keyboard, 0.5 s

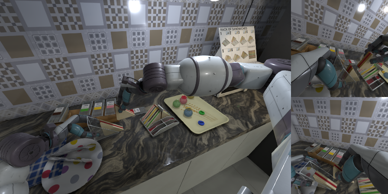R -123 365 441, -44 89 -15, -35 -2 94, 6, tips 22 38 153, 24 75 154, 9 55 78. L -238 447 377, 72 62 30, 38 0 -92, 52, tips 22 -22 153, 30 -93 155, 6 -94 154. Base. Head -34 35. Camera 596, 0 57 82, 100 0 0

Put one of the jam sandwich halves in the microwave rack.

R> d113 r17 w34 k3 q4 j5 x6 L> f1 l1 x15
